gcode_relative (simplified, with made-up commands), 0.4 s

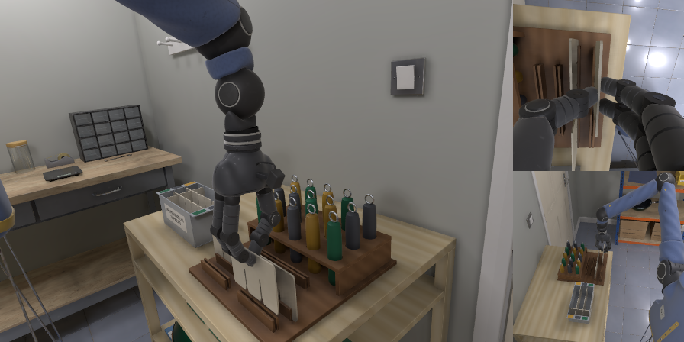R 399 -720 146, -6 1 -100, -98 18 6, 0, tips 0 -10 176, 15 9 178, -15 9 177. Base. Camera 67 -1084 432, 68 67 -28, 68 -73 -10

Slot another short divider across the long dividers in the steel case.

G91 G1 X20.1 Y49.8 Z63.7 A0.3 B0.1 C9.0 S0.0
